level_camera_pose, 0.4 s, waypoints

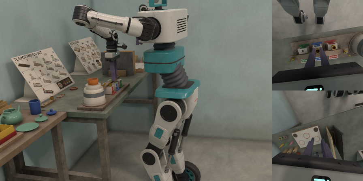R 9 261 2143, -16 98 14, -66 0 -75, 31. L -157 405 1634, 0 100 0, -28 0 -96, 19. Base. Camera 496, -2 29 96, 100 6 0
R502565786484598514434500425031 L461601659500600500472500404019 B500500500

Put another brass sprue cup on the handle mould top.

L461604659499600500472500404000
